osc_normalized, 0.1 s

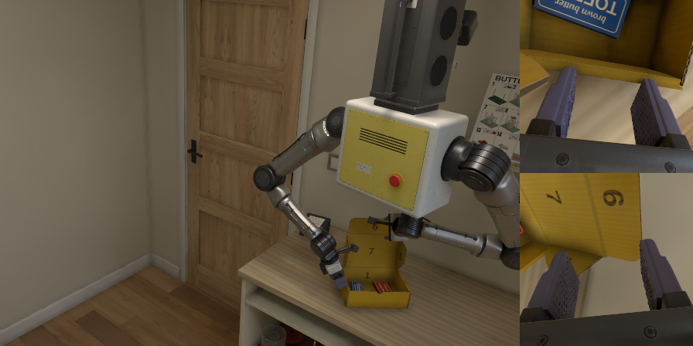R 178 75 309, 52 67 -54, 33 42 84, 56. L 56 172 81, 37 -29 -88, -62 -79 0, 52. Base. Camera -1137 -660 1076, 62 69 -38, 76 -65 6

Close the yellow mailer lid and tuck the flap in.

[0.028, 0.111, 0.053, 0.055, -0.040, -0.006, -0.20, 0.000, 0.000, 0.000, 0.000, 0.000, 0.000, -0.11, 0.000, 0.000, 0.000]
